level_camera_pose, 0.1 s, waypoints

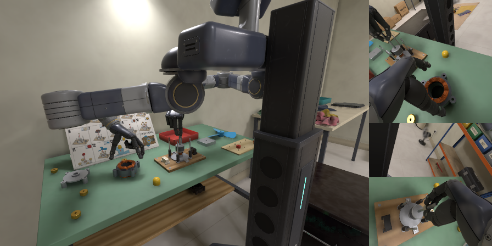R -29 248 767, 2 100 -1, -11 -1 -99, 9, tips 15 34 124, 24 58 125, 6 57 126, -10 43 56, -22 42 51. L -244 310 653, 2 95 -31, -100 0 -5, 96, tips 15 12 123, 24 -106 124, 6 -106 126, -10 -40 66, -21 -39 59. Base. Camera 388, 0 26 97, 100 2 0
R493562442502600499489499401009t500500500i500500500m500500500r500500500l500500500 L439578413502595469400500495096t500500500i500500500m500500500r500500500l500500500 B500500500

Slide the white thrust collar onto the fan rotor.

R493572442502600499489499401000t501510497i498492497m501496498r500499499 L439577413502595470400500494096t500500501l500499499 B501500500
